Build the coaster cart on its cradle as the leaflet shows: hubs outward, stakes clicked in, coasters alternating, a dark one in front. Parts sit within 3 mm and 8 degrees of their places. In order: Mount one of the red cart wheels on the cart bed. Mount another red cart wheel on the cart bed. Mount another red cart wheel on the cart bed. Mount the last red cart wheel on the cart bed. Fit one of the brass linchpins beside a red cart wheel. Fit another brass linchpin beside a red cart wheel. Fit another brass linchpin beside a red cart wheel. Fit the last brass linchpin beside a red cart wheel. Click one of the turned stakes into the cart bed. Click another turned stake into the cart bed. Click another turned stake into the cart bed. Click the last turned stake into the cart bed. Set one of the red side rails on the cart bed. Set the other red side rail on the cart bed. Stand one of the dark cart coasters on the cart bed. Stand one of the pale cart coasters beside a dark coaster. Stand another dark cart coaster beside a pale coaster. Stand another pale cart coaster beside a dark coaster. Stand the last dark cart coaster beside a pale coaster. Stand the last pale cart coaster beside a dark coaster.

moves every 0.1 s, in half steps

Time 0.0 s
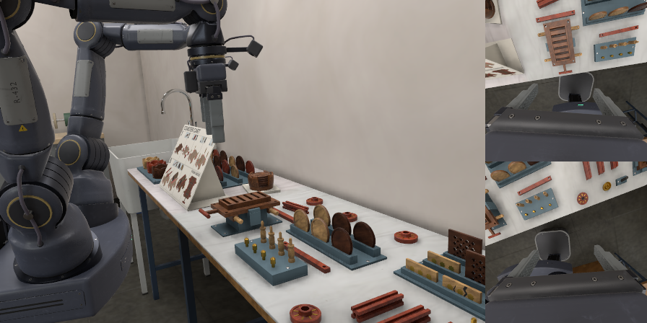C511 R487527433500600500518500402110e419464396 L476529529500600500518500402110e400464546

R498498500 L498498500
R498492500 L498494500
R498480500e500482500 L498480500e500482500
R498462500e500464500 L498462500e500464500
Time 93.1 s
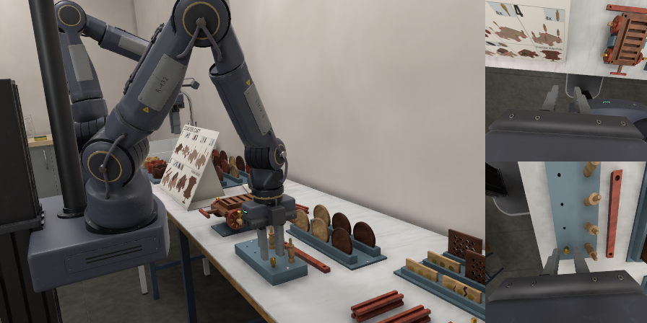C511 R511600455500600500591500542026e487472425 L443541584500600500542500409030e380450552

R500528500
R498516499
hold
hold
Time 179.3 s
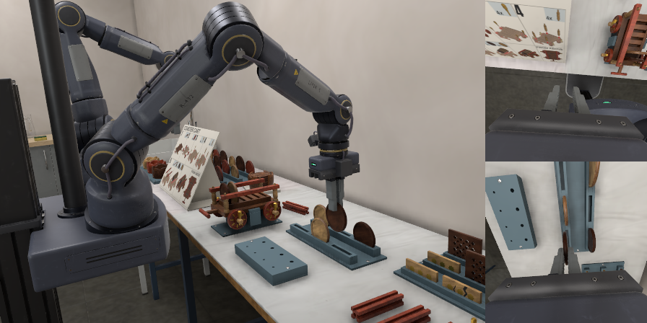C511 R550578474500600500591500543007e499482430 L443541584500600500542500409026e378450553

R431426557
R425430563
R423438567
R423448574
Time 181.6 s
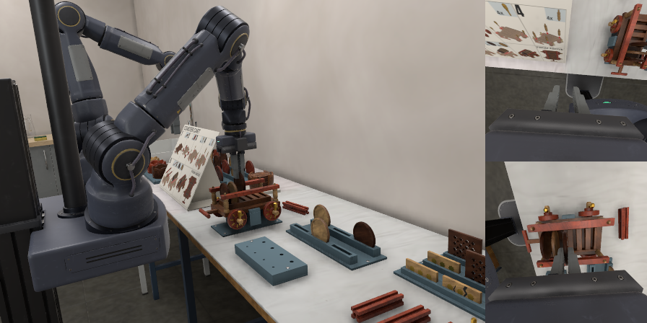C511 R494573541500600500591500543007e493476473 L443541584500600500542500409026e378450553

hold
hold
R499498497
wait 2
R498506499
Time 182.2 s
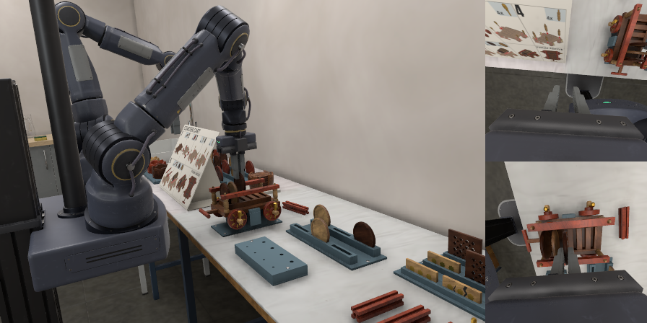C511 R494573540500600500591500543007e493476472 L443541584500600500542500409026e378450553

R498512499
R498514499
R499514497501500498500
R499516497501500496500
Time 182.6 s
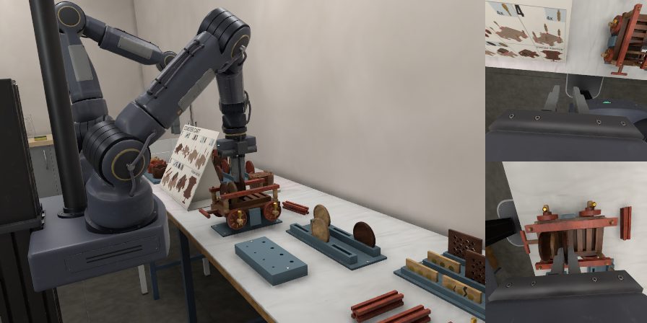C511 R494576540500600500591500542007e494477473 L443541584500600500542500409026e378450553

R497518497501500496500
R496516499501500496500
R497512497
hold
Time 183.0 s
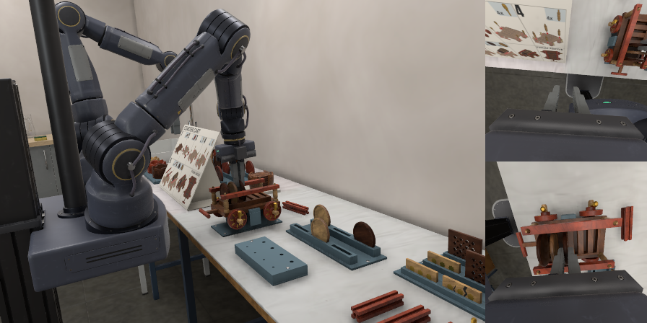C511 R494580540503600501591497542007e494477475 L443541584500600500542500409026e378450553

hold
R497500497500500500510
R497500497500500500507
hold
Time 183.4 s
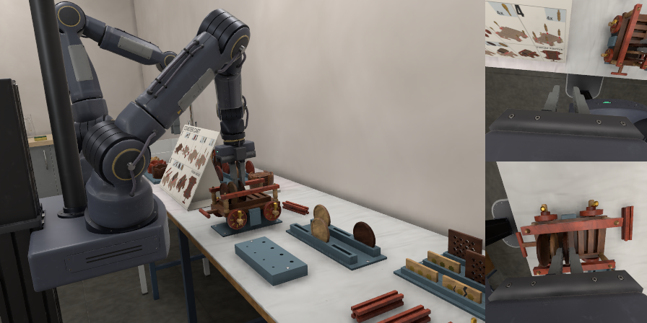C511 R494580540503600501591497542017e494477475 L443541584500600500542500409026e378450553

R498500499
R500496500
R500482500
R501462498
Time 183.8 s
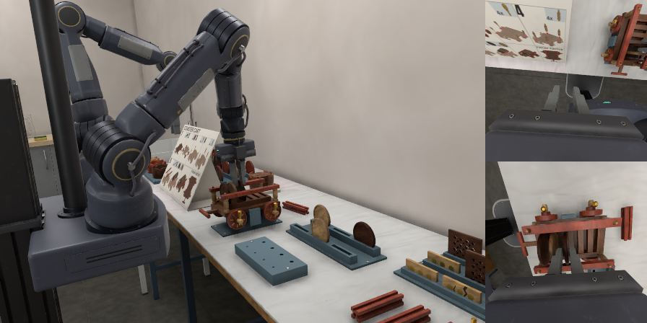C511 R494578540503600501591497542014e494477474 L443541584500600500542500409026e378450553

R504436495e492480471
R514424490
R547456477
R579498466
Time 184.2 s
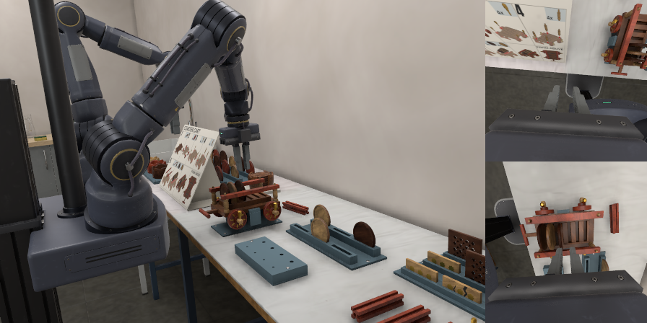C511 R500567537503600501591497542014e492473468 L443541584500600500542500409026e378450554

R600524456499500502500
R604528458
R602528455499500502500
R600526457
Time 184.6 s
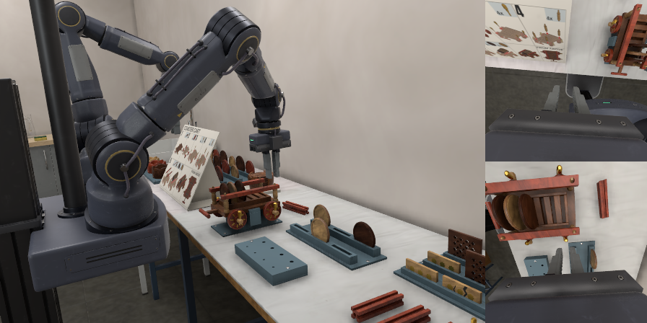C511 R522573529501600500591499543014e499479462 L443541584500600500542500409026e378450554

R600526457
R599526458500500500500
R600532457
R595536459
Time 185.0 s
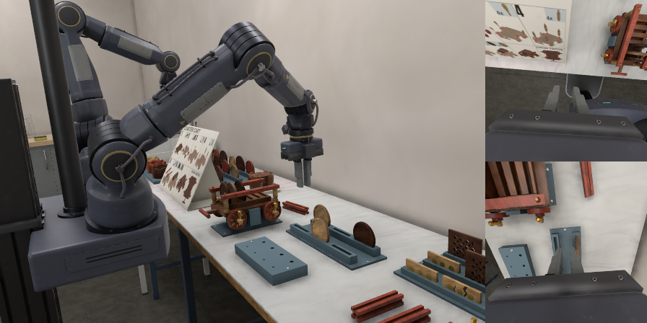C511 R540578521500600500590500543014e505487459 L443541584500600500542500409026e378450553

R571544469500500500500
R546548479e526548499
R521532491
R506512496
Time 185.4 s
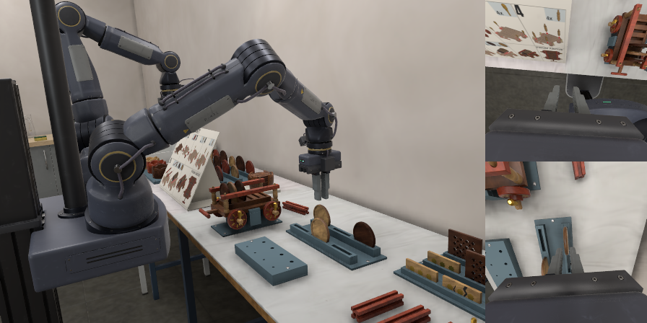C511 R551587517500600500590500543014e510496458 L443541584500600500542500409026e378450553

hold
hold
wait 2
R497498501
hold
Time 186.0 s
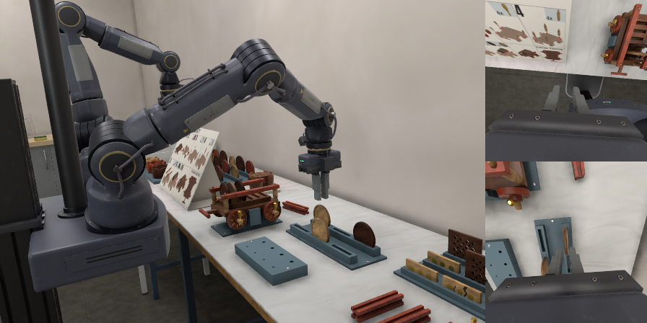C511 R551587517500600500590500543014e510496458 L443541584500600500542500409026e378450553

R497498501
hold
hold
R498520499500500500506
R498542499
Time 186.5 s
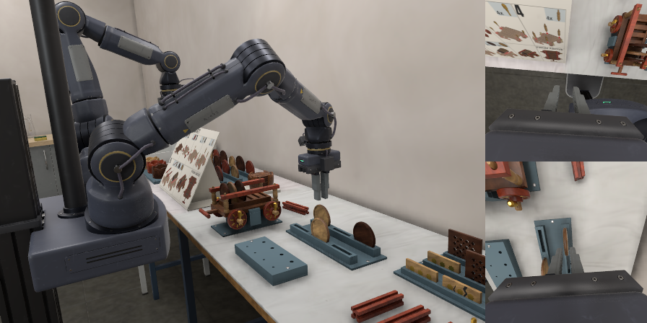C511 R551588517500600500590500543014e510496459 L443541584500600500542500409026e378450553

R496548499
R498536499
R498520499
hold
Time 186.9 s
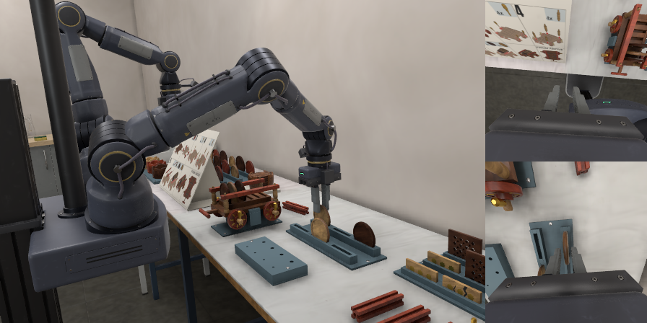C511 R551596517500600500590500543020e512500460 L443541584500600500542500409026e378450553

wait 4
R498498499500500500480
hold
hold
hold
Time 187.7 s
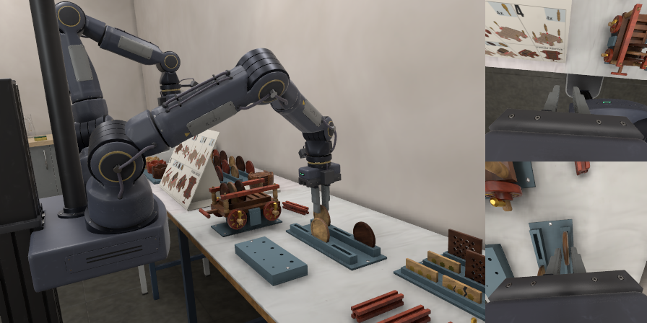C511 R551596517500600500590500543011e512500460 L443541584500600500542500409026e378450553

hold
hold
R498486499
R496466499
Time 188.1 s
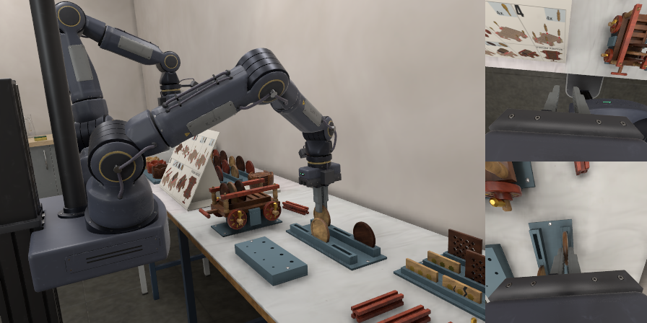C511 R551596517500600500591500542007e512500460 L443541584500600500542500409026e378450553

R494442500
R487424499
R469420503
R439426509
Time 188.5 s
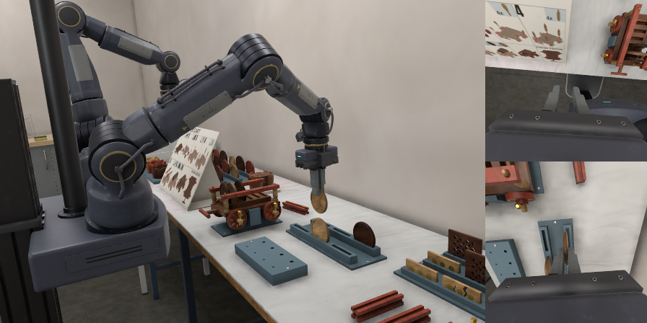C511 R548582518500600500590500543007e508491458 L443541584500600500542500409026e378450553

R416438513
R402442516
R402446516e466452489
R404448517
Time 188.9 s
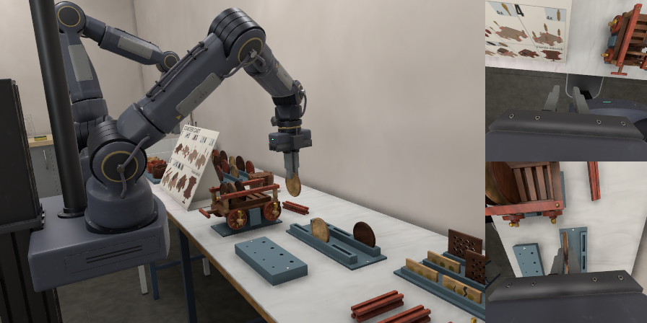C511 R530570521501600500590499543007e500479455 L443541584500600500542500409026e378450553

R405452524
R405456537
R412468552
R423482569
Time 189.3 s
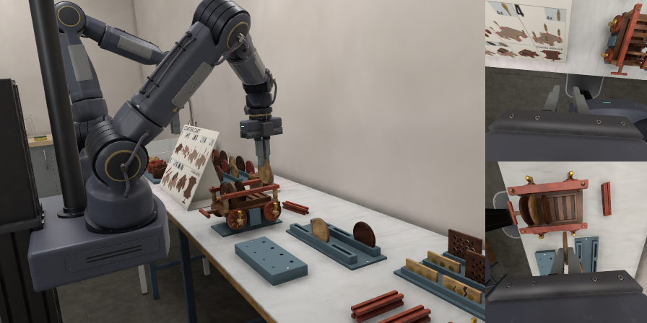C511 R511561528501600500591499543007e493472458 L443541584500600500542500409026e378450554

R435506576
R448538570
R466558549
R484560524
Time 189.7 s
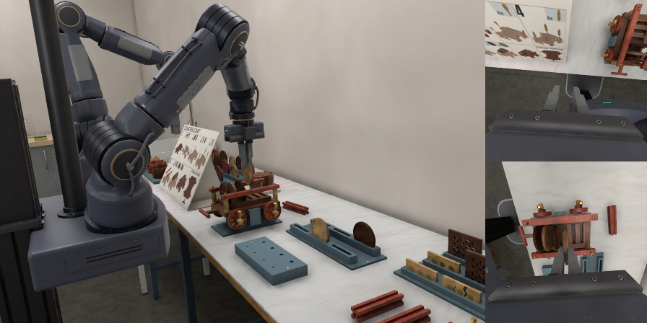C511 R500567542500600499591500543007e494476471 L443541584500600500542500409026e378450554

R495544507
R499522497
hold
hold
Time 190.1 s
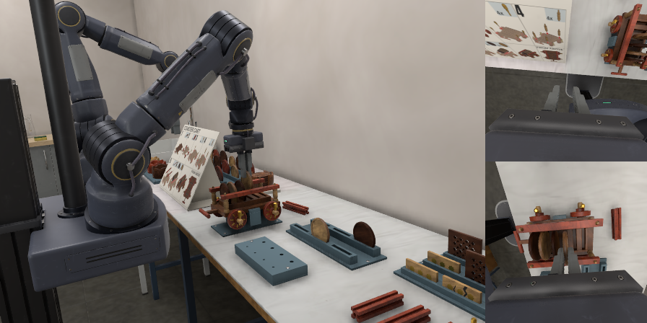C511 R500573543500600500590500543007e495478474 L443541584500600500542500409026e378450553

hold
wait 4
R499506497
R499512497
R499516497
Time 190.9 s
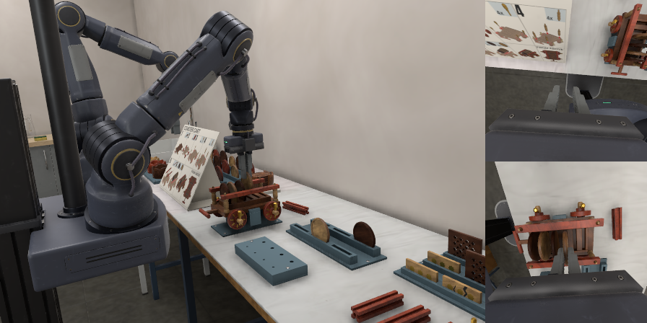C511 R500575543500600500590500543007e495479474 L443541584500600500542500409026e378450554

R498514499
R498516499501500498500
R497518497501500496500
R497516497
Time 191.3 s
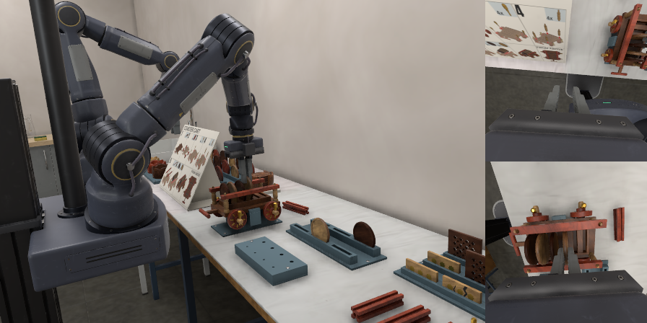C511 R500578543501600500590499543007e496480475 L443541584500600500542500409026e378450554

R497512497501500498500
R496506499501500498500
hold
hold
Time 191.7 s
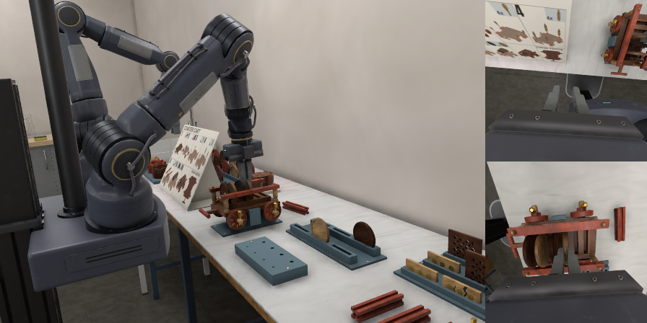C511 R500580543503600501590497542007e495480476 L443541584500600500542500409026e378450554

hold
R498500499502500501510
R498500499502500501507
hold
hold
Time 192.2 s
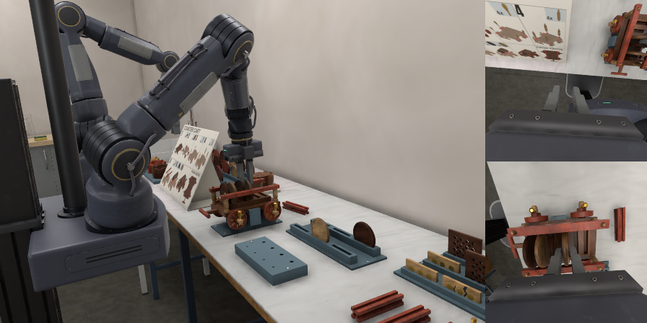C511 R500580543503600501590497542017e496480476 L443541584500600500542500409026e378450554

R499490497
R499474497e500496489
R500450496
R504426495
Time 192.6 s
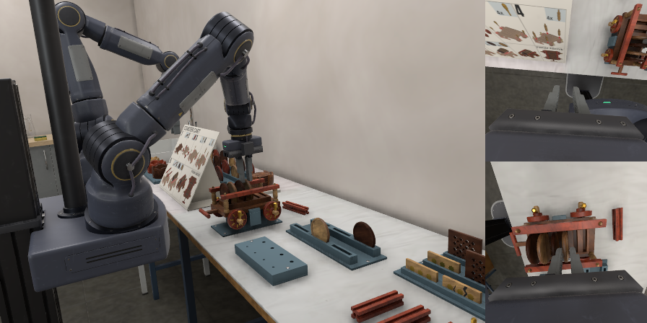C511 R499577543502600501590497543014e495478474 L443541584500600500542500409026e378450553

R521432478
R550468453
R572502429499500502500
R582516420
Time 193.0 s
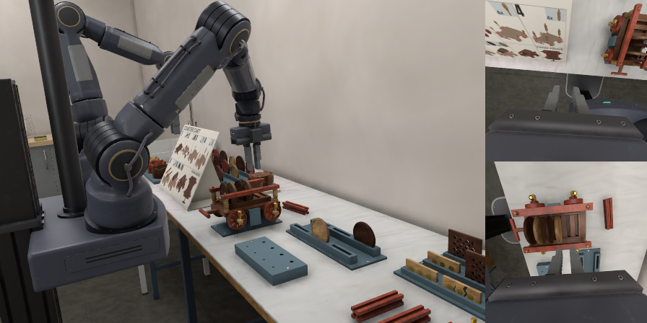C511 R508567535502600501591498542014e495475464 L443541584500600500542500409026e378450553

R582518420
R581516422
R580516423
R580518423e520522454
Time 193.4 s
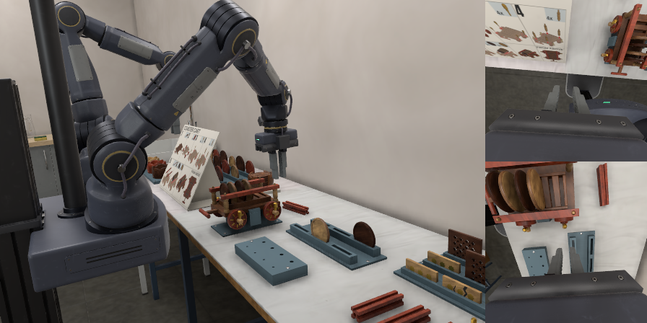C511 R523570521502600501590498543014e498477453 L443541584500600500542500409026e378450553

R580516423497500501500
R580516423
R578516425
R580518423
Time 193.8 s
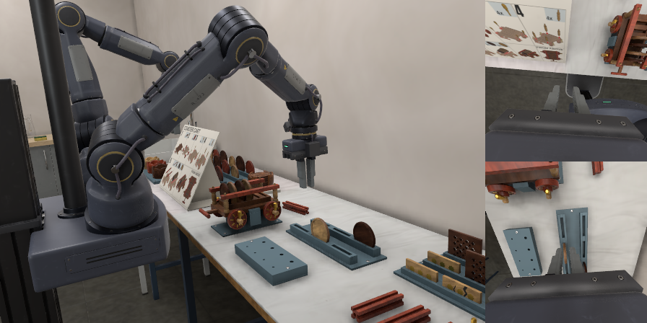C511 R542575503501600500590499543014e501482445 L443541584500600500542500409026e378450553

R580516425
R580516423500502500500
R578518425
R578524425500500500500
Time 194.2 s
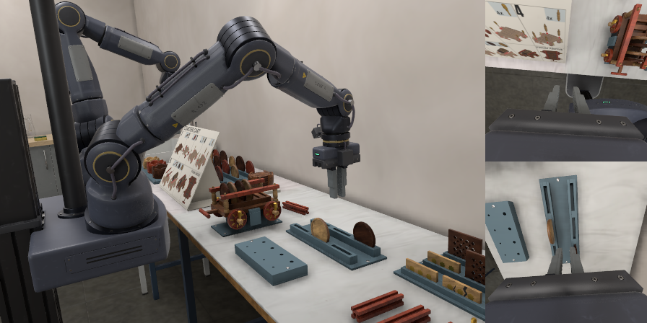C511 R559578488500600500591500542014e505488440 L443541584500600500542500409026e378450553

R565534437
R544542457
R524538475
R511520489
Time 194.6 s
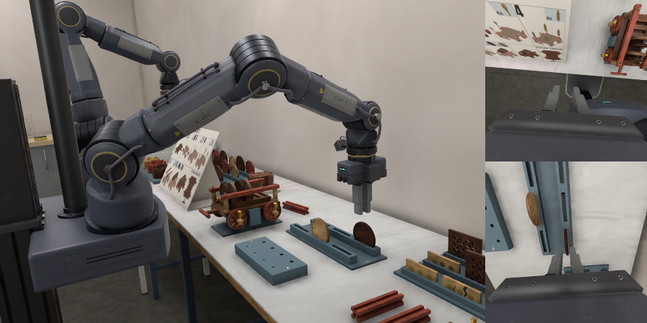C511 R569586478500600500591500542014e509496438 L443541584500600500542500409026e378450553

hold
hold
hold
hold
R497498501
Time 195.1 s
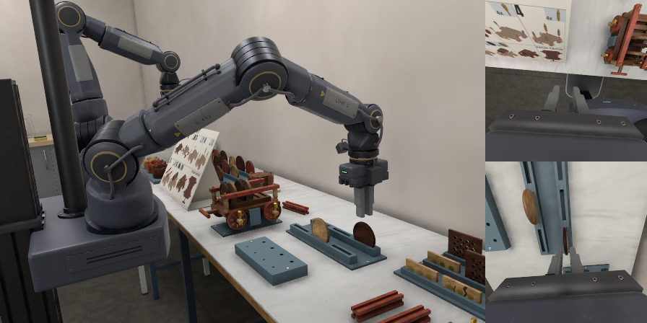C511 R569587478500600500591500542014e510497438 L443541584500600500542500409026e378450553

R497498503
hold
hold
hold
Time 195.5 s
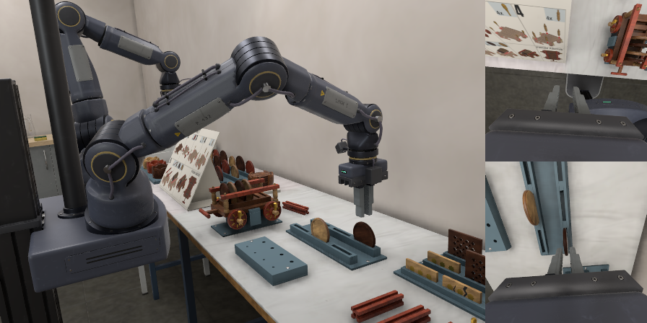C511 R569587478500600500591500542014e510497438 L443541584500600500542500409026e378450553

R496520500500500500506
R494542500e513526499
R496548500
R498536499
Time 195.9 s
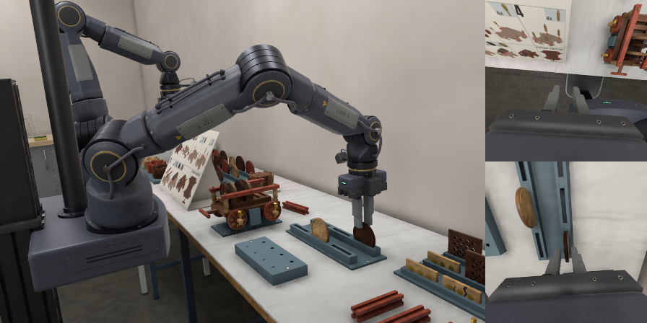C511 R569594478500600500591500542020e511500438 L443541584500600500542500409026e378450553

R498520499
hold
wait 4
R498498499500500500480
hold
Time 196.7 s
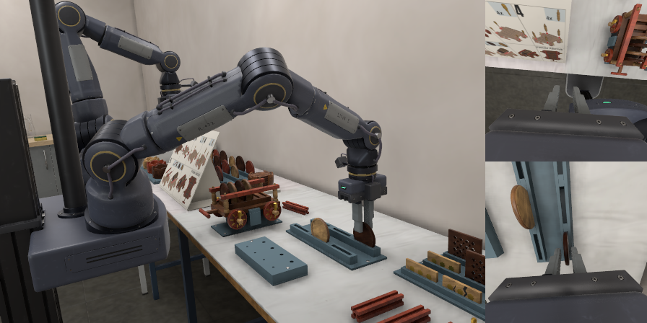C511 R569596478500600500591500542019e512502438 L443541584500600500542500409026e378450553

hold
hold
hold
hold
R496486499
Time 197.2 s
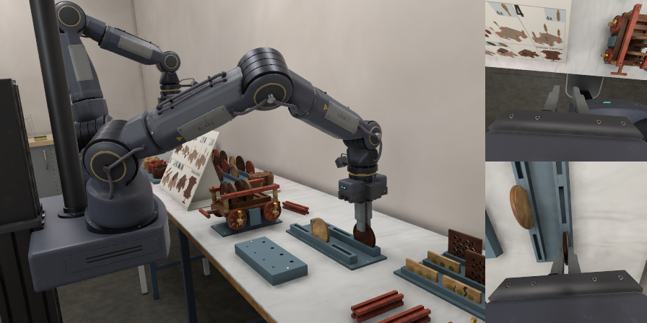C511 R569596478500600500591499542007e512502438 L443541584500600500542500409026e378450553

R496464499
R492436503
R485420511
R468422533
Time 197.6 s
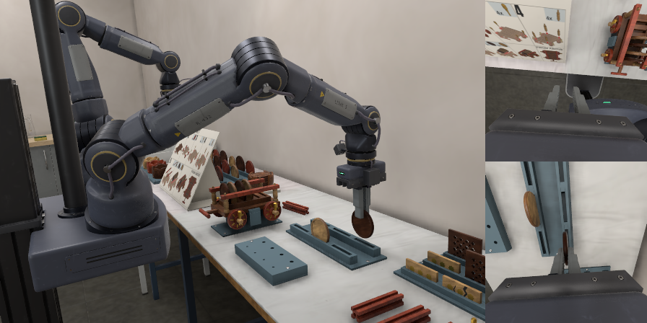C511 R568586479500600500591500542007e509495437 L443541584500600500542500409026e378450553

R446438559
R429456574
R422460582
R419464583e483468528
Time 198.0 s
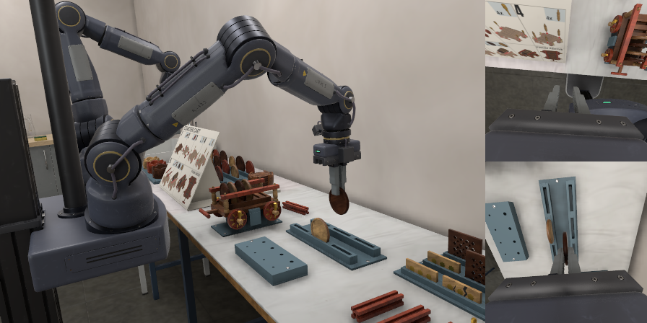C511 R555575493500600500591500542007e504486442 L443541584500600500542500409026e378450553

R423466580e485474529
R423466580e485476533
R419464583
R420464581
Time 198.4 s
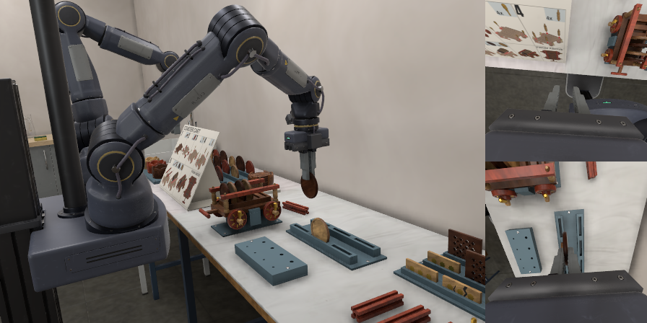C511 R539568510500600500591500542007e500480448 L443541584500600500542500409026e378450554

R423464580
R421468584
R419472583
R420480581
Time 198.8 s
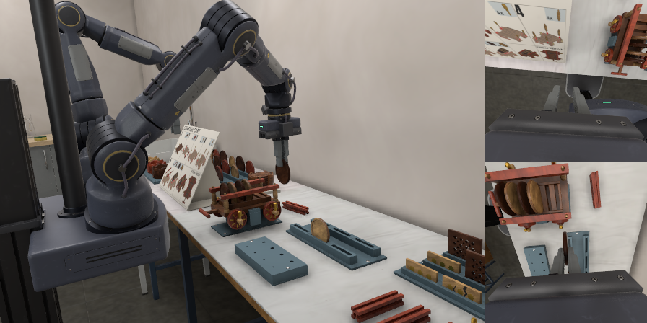C511 R526563524500600500591500542007e497476458 L443541584500600500542500409026e378450553

R418486582
R424506576
R431536570
R451556550e510530553
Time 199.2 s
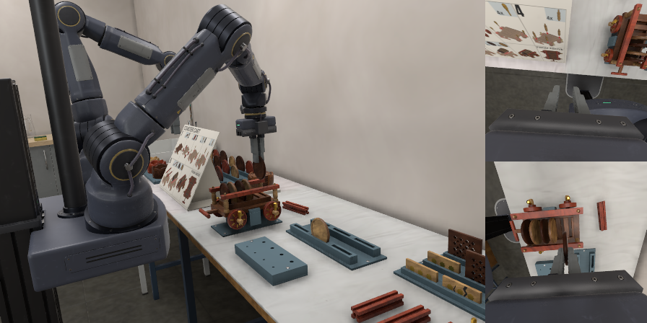C511 R508564542500600500591500542007e495477471 L443541584500600500542500409026e378450554

R476562525
R491548507
R498522499
R499504497
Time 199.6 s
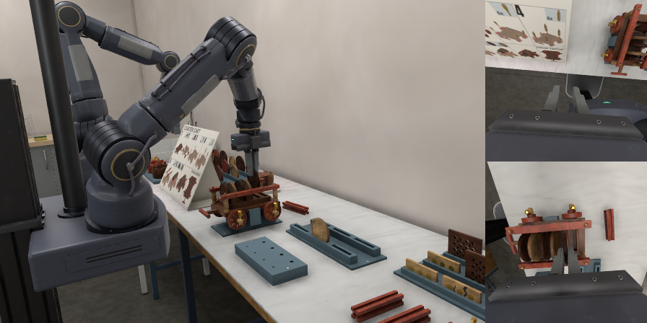C511 R505573546500600500591500542007e497481476 L443541584500600500542500409026e378450553

hold
hold
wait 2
R501498496
hold
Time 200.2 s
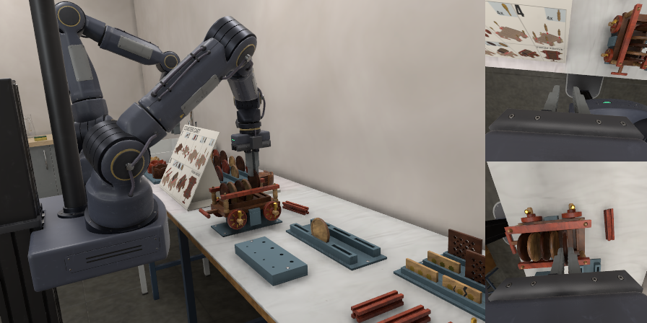C511 R506573546500600500591500542007e497481475 L443541584500600500542500409026e378450553

hold
hold
R498506499
R496512499
R496516499
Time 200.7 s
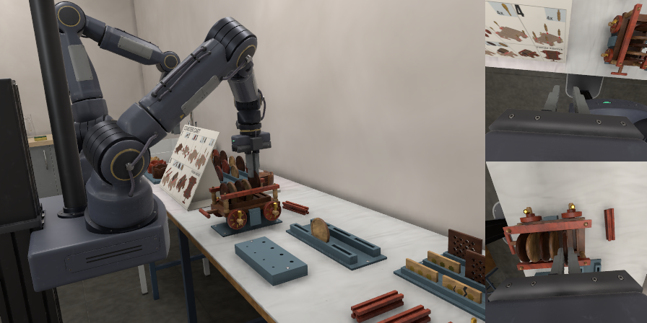C511 R505575546500600500591500542007e497482476 L443541584500600500542500409026e378450553

R498514499
R499516497501500498500
R497518497501500496500
R495516496501500496500
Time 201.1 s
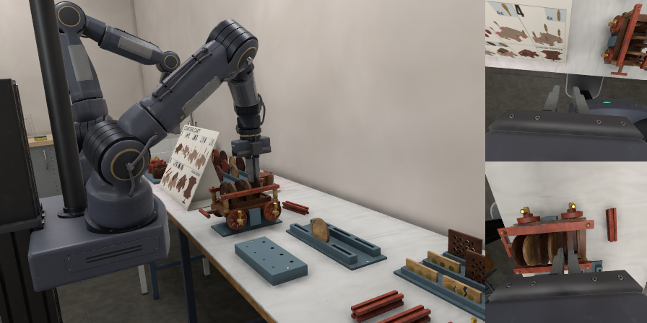C511 R505578546501600500591499542007e498483477 L443541584500600500542500409026e378450553

R496510499
R499506497501500498500
hold
R499500497
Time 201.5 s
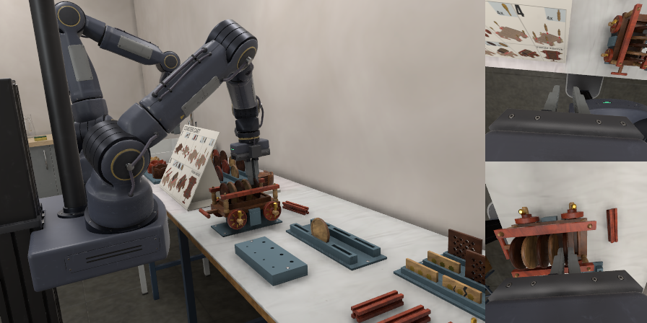C511 R505580546503600501591497542007e497483477 L443541584500600500542500409026e378450553

hold
R499500497500500500510
R499500497500500500507
hold
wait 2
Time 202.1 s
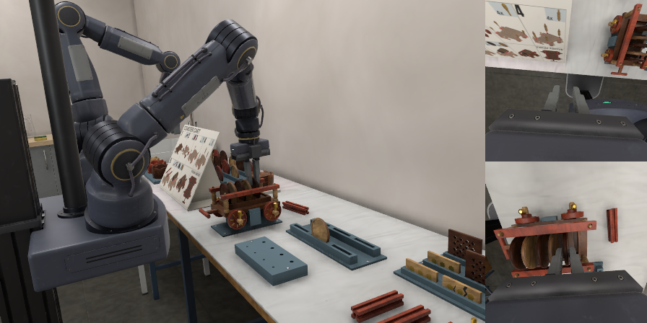C511 R505580546502600501591497542014e498483477 L443541584500600500542500409026e378450553

hold
R498496499
R498482499
R498464499
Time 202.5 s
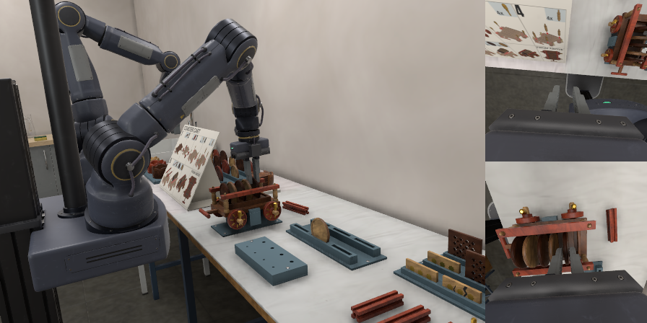C511 R505578546503600501591497542014e497482477 L443541584500600500542500409026e378450553

R499440497
R504428489
R525450462
R547488432
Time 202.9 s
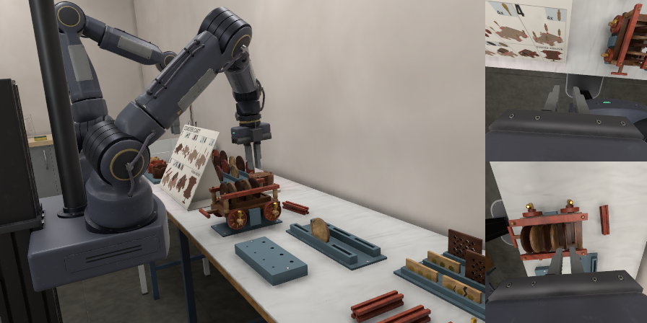C511 R508567541503600501591497542014e495477471 L443541584500600500542500409026e378450553

R560514414499500502500
R562520410
R561522412e518508436
R560522414
